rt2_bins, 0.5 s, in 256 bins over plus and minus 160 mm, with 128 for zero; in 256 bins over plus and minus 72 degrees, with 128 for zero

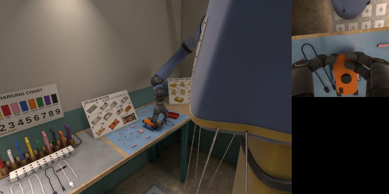R 414 -446 43, 0 0 -100, 61 79 0, 22, tips 0 -22 157, 15 22 160, -15 22 160. Base. Camera 155 648 676, 30 -89 -33, -95 -30 -5

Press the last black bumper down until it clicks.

0 128 128 138 128 128 128 216 128 129 127 128 128 128 128 128 128 128 128 128
